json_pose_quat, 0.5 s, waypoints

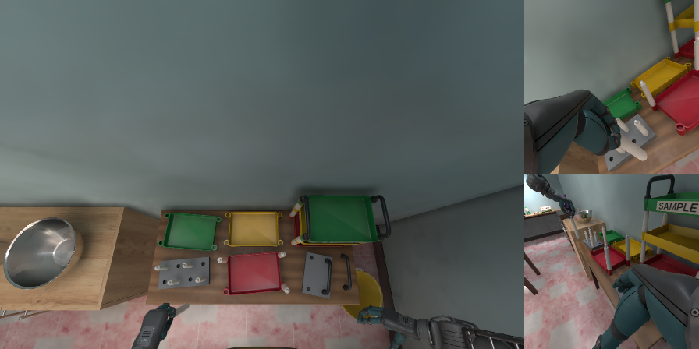R -22 -381 214, -50 36 -78, 69 71 -11, 96, tips 15 -12 123, 21 106 124, 4 106 125, -13 107 122. L 39 295 269, 2 0 -100, -100 0 -2, 2, tips 16 -37 124, 24 -55 125, 6 -53 125, -10 -42 56. Base. Head 0 69. Camera 216 0 1077, 36 0 -93, 0 -100 0
{"right": {"position": [-0.022, -0.381, 0.214], "rotation": [0.320, -0.371, -0.869, -0.072], "gripper": 0.096, "thumb": [0.015, -0.012, 0.123], "index": [0.021, 0.106, 0.124], "middle": [0.004, 0.106, 0.125], "ring": [-0.013, 0.107, 0.122]}, "left": {"position": [0.039, 0.295, 0.269], "rotation": [0.006, -0.706, 0.708, -0.008], "gripper": 0.002, "thumb": [0.016, -0.037, 0.124], "index": [0.024, -0.055, 0.125], "middle": [0.006, -0.053, 0.125], "ring": [-0.010, -0.042, 0.056]}, "base": [0.000, 0.000, 0.000], "head": [0.001, 1.200]}

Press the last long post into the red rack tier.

{"left": {"position": [0.064, 0.182, 0.239], "rotation": [0.008, -0.706, 0.708, -0.011], "gripper": 0.000, "thumb": [0.016, -0.045, 0.122], "index": [0.023, -0.052, 0.124], "middle": [0.006, -0.049, 0.123], "ring": [-0.010, -0.043, 0.056]}, "head": [-0.002, 1.200]}
